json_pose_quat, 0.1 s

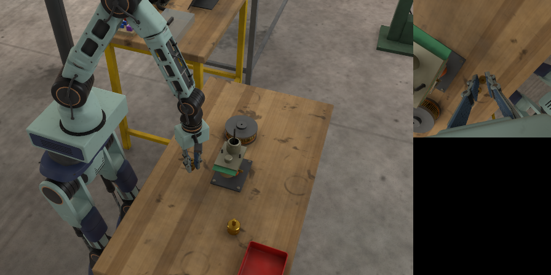R 392 60 71, -1 0 -100, -62 -78 1, 20. Base. Camera 788 -823 1185, -26 65 -71, 93 37 0
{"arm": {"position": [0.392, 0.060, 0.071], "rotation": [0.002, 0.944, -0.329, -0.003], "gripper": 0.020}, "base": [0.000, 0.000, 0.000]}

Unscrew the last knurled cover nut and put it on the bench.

{"arm": {"position": [0.390, 0.060, 0.041], "rotation": [0.002, 0.939, -0.343, -0.003], "gripper": 0.014}}
